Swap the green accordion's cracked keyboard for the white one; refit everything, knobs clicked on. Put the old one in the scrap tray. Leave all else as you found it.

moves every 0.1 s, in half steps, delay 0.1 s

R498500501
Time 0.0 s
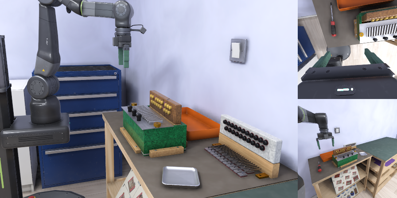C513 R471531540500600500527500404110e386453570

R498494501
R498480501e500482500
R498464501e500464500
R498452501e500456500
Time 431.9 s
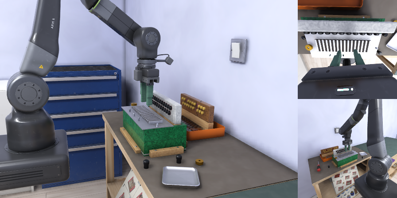C513 R498559482500600501544500410039e430438469

R567500387499468498500
R568502388497468500500
R572510393497464500500
R575522398498462501500
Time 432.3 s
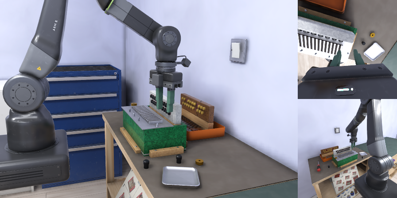C513 R514559458500600501565500424039e440441462

R579542410500468500500
R579564427499476498500
R569580452499478498500
R556584472499480498500
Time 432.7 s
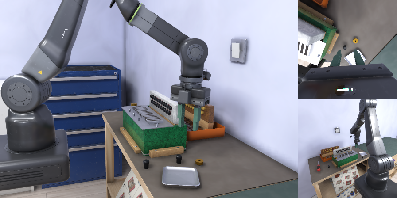C513 R531570440499600501581501441039e459450456

R538572485499488498500
R521552492
R508526497
R501508502
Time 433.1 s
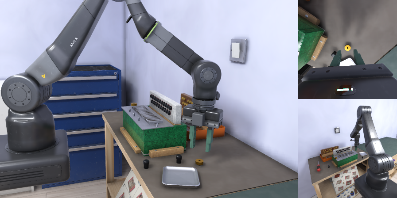C513 R538584437499600501585501447039e473461454

R498500501499500498500
hold
hold
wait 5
R498498504
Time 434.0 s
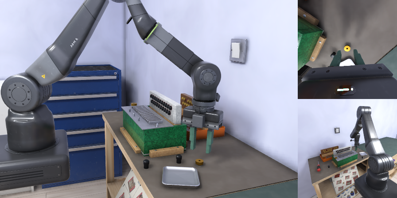C513 R539584437500600500585500447039e474461454

hold
hold
hold
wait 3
R497512500
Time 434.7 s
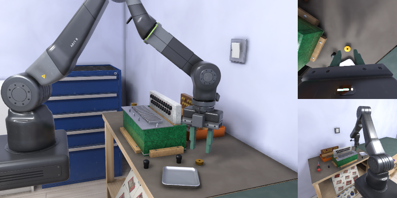C513 R539584437500600500585500447039e474461454

R497526500
R497534500
R497536500
R497534500
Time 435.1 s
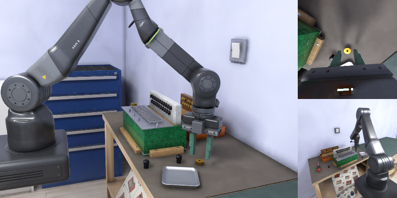C513 R538590437500600500585500447039e477464454

R497528500
R498516501
hold
hold
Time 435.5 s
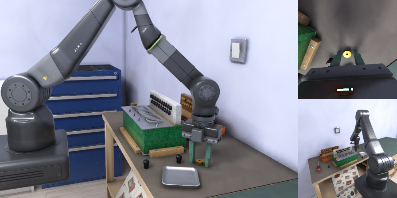C513 R539596437500600500585500447039e480467454

R496498501500500500461
hold
R498498501
hold
hold
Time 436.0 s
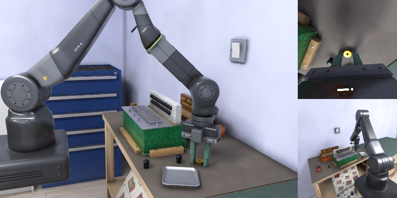C513 R538596437500600500585500447024e480467454

hold
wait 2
R497474500
R494450502500494500500
R484428509500472500500
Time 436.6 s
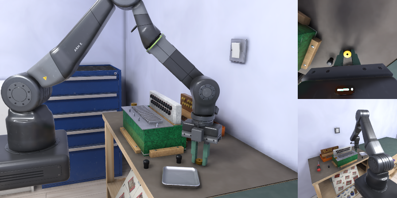C513 R538594437500600500585500447023e479466454

R474414516500448500500
R462398522499430498500
R454392528500416500500
R448412530500410500500
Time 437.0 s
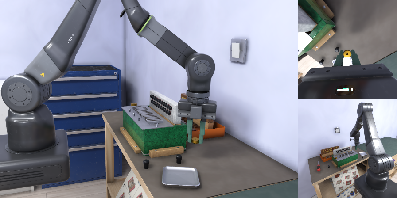C513 R533575440500600500598500480023e466455455

R446442531500408500500
R447466532500410500500
R447480532500410500500
R444490532500410500500
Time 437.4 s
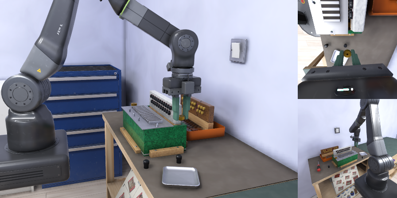C513 R522561446501600500588499547023e450445458

R444498532500412500500
R451504527500414500500
R462508522500422500500
R470518516501452502500
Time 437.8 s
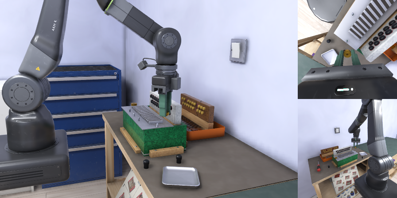C513 R510561453501600500539500592023e441441460

R476526512501482502500
R486518508
R494506502
hold
